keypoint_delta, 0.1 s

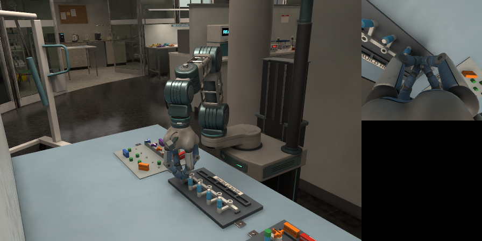R -8 450 814, 0 100 0, -46 0 89, 8, tips 0 -13 157, 13 0 157, 0 14 157, -14 0 157. Base. Camera 502, -1 32 95, 100 3 0

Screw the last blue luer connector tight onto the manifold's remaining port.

R501500500496500507503500493t500511495i483499491m500483490r517499490 B500500500
